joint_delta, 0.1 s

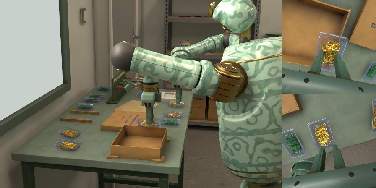R joints 117 47 -110 115 -113 93 -159, 473 -209 882, -1 -1 -100, 28 -96 0, 19. L joints 122 33 -113 119 -106 85 -100, 437 121 885, 0 -1 -100, 40 -92 1, 28. Torso joints 225. Base. Camera -283 1331 1367, 51 -82 -26, -85 -53 0

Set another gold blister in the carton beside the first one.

R460465498474483464512500 L527600457514495508396503 B500500500
